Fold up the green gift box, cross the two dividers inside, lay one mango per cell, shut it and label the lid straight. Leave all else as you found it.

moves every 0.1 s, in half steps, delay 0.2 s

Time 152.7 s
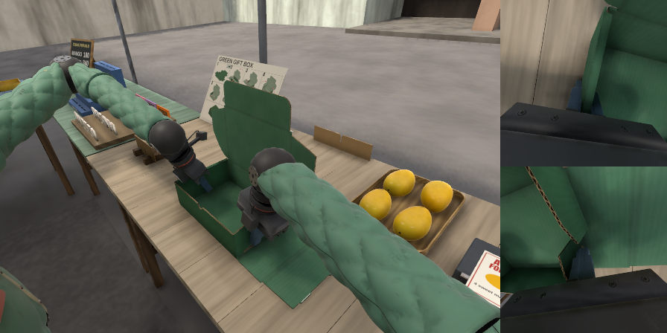C533 R494625367479597513563524426000e552568243 L461627421529592525565500424009e348552483

R465504501
R495500497500500500500
R542494484506500493500
R582488468511500486500e495492425
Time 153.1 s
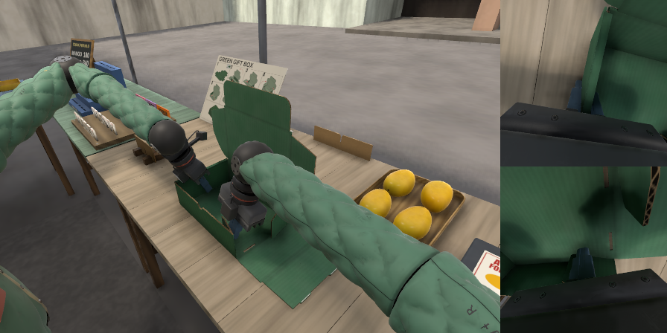C533 R482627371472596503561520423000e553569257 L461627421530592525565500424009e348552483

R597480446510500482500e491484404
R589472435504500480500
R587466432496500479500
R585470434491498482500
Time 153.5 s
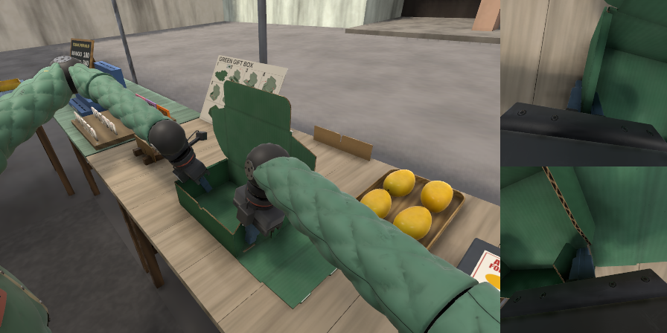C533 R496625365480598509563519425000e553567244 L461627421530592525565500424009e348553483

R589480433489498483500e486488430
R591494427490500488500e482498427
R589504426492500488500e480506427
R581514433494500489500e481510435
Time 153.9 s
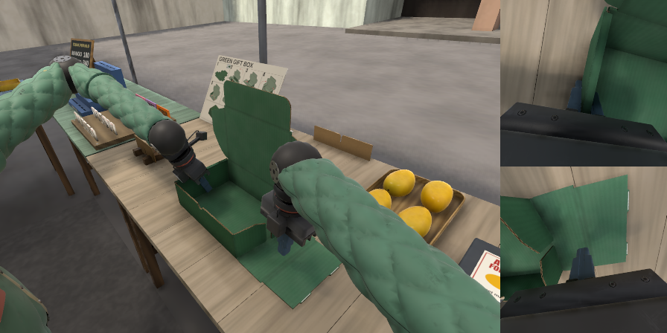C533 R517620349494600504565507425000e548564222 L461627421530592525565500424009e348552483

R554534454495500493500
R524550481
R505542497
R498522502
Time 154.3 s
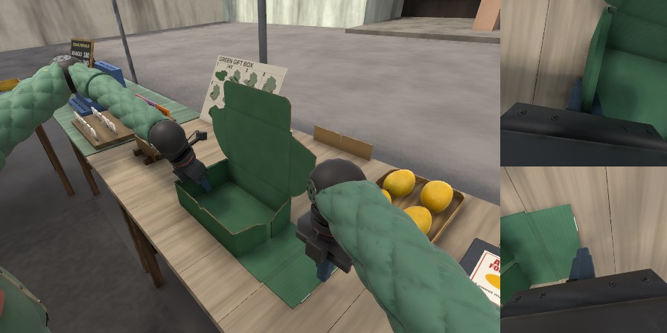C533 R531625337499600501565501424000e545567212 L461627421530592525565500424009e348552483

R490506508
R485500515
R485500513
hold
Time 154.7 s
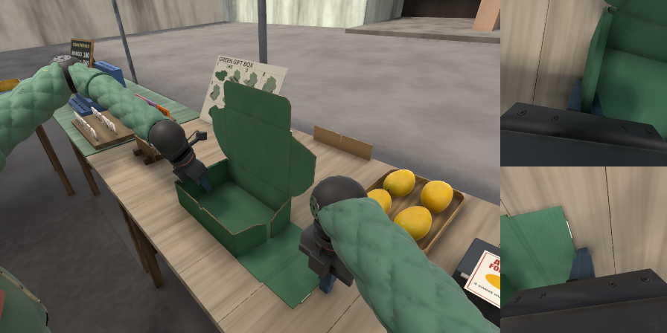C533 R531630337500600500565500424000e545569212 L461627421530592525565500424009e348552483

hold
L504524503
L501524504
R491494506 L499524504
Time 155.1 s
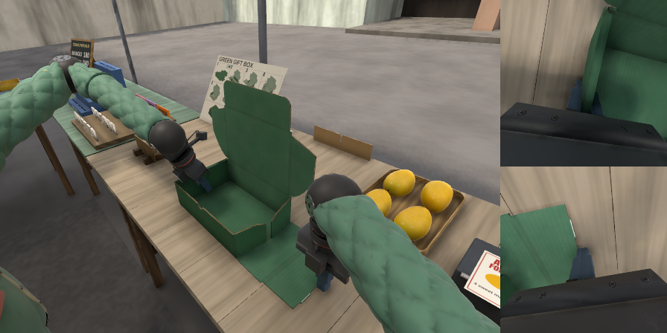C533 R530630338501600499565499424000e546568214 L461627421529592525565500424009e348552483

R491488506
R490478508
R488470510
R485464513
R482460517
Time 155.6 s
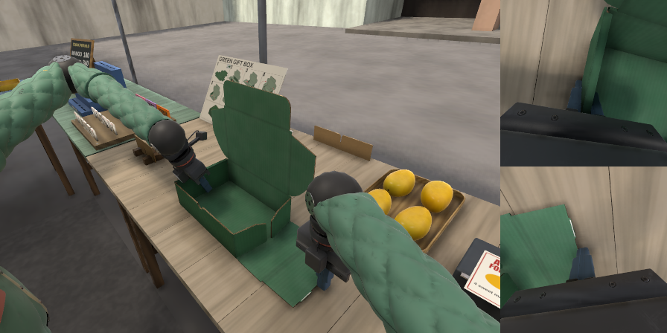C533 R530627338501600499565499424000e546567214 L461627421530592525565500424009e347553483

R477458522509500506500
R474464525516500511500
R475482523523500519500e494508480
R475502523527500526500e491522465
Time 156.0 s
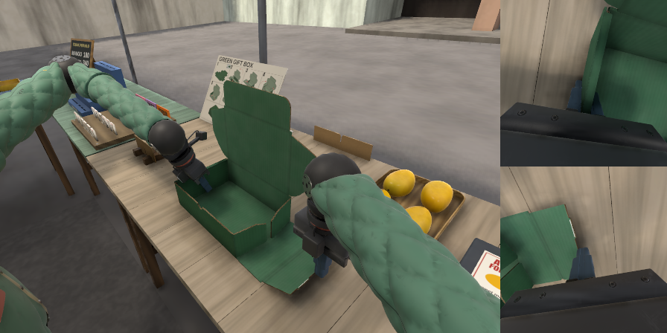C533 R528620340500600500565500424000e546565216 L461627421530592525565500424009e347553483

R474522525531500529500e489532463
R474532527531500527500
R476530526528500522500
R474530525525500519500
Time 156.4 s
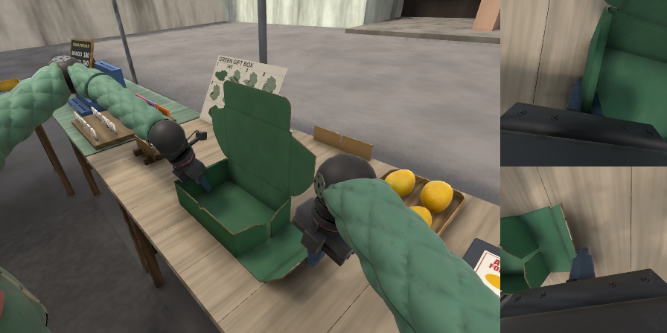C533 R524620345482596520562527427000e544570208 L461627421530592525565500424009e347553483

R475538523521500519500
R481532521516500513500
R489514512509500508500
R491498506
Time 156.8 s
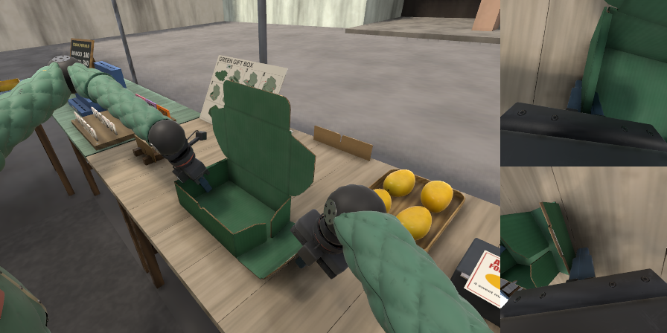C533 R520627350469588535557547433000e542576205 L461627421530592525565499424009e347553483

R493482505502500500500
R493470507
R490460510
R487454516
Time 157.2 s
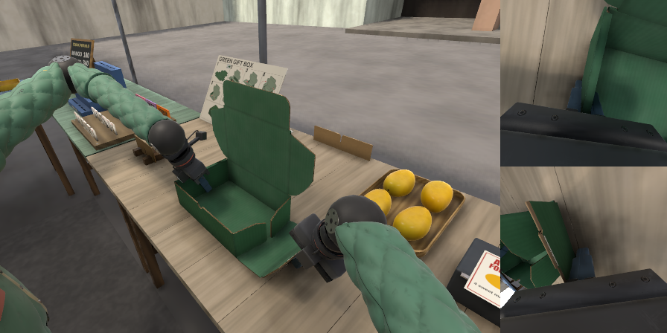C533 R518626351467586538556550434000e543576205 L461627421530592525565499424009e347553483

R481454521502500502500e510486522
R479458522505500505520e508488520
R479466522511500508500e504494511
R479474522514500511540e502504502
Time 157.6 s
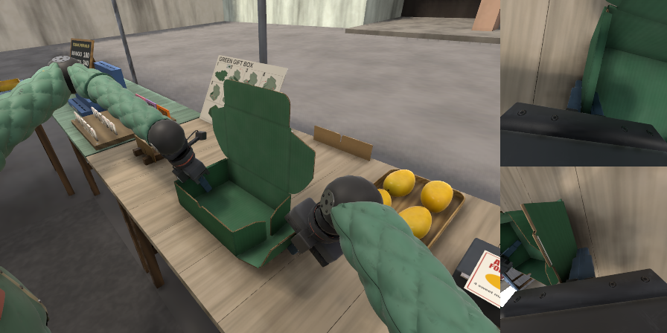C533 R516618354467586538556551435000e544574207 L461627421530592524565499424009e347553483

R479484524516500513539e503516507
R476492526514500513535
R474500529512500511500
R471504531507500506490
